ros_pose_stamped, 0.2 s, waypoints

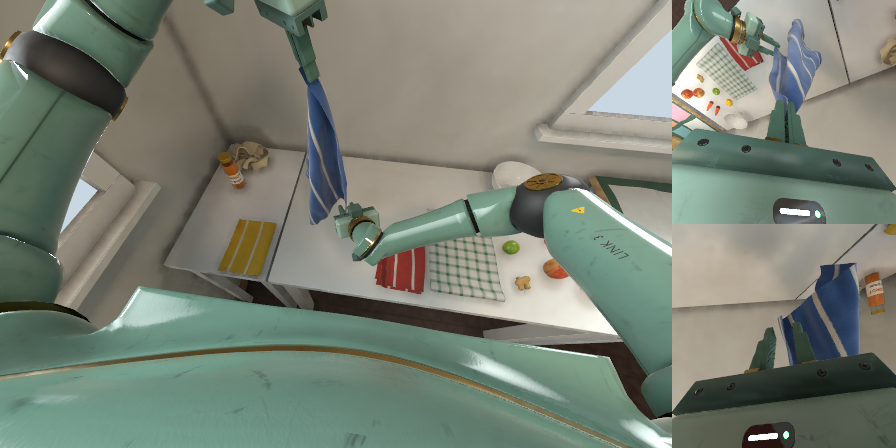R 472 30 188, 78 34 -52, -41 91 -2, 24. L 491 110 551, 13 -21 -97, 71 70 -6, 2. Base. Head 8 60. Camera 94 10 745, 50 7 -87, 14 -99 0
right_pose: {position: {x: 0.4718, y: 0.0303, z: 0.1884}, orientation: {x: -0.189, y: 0.852, z: 0.095, w: 0.479}}
right_gripper: {position: 0.0244}
left_pose: {position: {x: 0.4908, y: 0.1101, z: 0.5505}, orientation: {x: 0.380, y: 0.917, z: -0.073, w: 0.100}}
left_gripper: {position: 0.0019}
base: {forward: 0.0000, left: 0.0000, turn_left: 0.000}
head: {pan: 0.140, tilt: 1.046}

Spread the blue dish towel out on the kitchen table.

right_pose: {position: {x: 0.4751, y: 0.0317, z: 0.1859}, orientation: {x: -0.189, y: 0.852, z: 0.095, w: 0.478}}
right_gripper: {position: 0.0124}
left_pose: {position: {x: 0.4907, y: 0.1098, z: 0.5508}, orientation: {x: 0.380, y: 0.917, z: -0.073, w: 0.100}}
left_gripper: {position: 0.0000}
